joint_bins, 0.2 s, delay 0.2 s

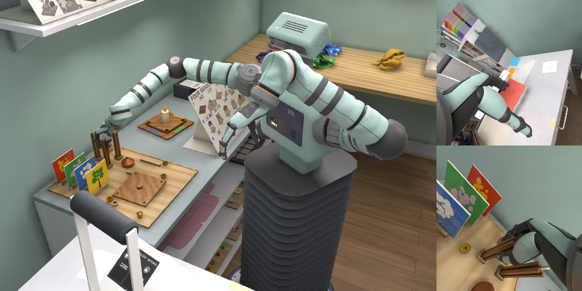R joints 78 73 -96 72 -135 68 -109, 569 -523 115, 0 0 -100, 53 -85 0, 23, tips 13 22 105, 20 57 105, 5 57 106. L joints 114 80 -65 97 131 -113 82, 471 260 512, 0 0 -100, -100 0 0, 81, tips 13 10 103, 18 -89 104, 3 -90 105. Torso joints 306. Base. Camera 950 887 1036, -46 -69 -55, -83 55 0

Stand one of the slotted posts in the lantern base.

128 128 128 128 128 128 128 1 128 129 128 128 127 128 128 126 128 128 128 128 128 128 128 128 255 128 128 128 128 128 128 128 128 128 128 128 128 128
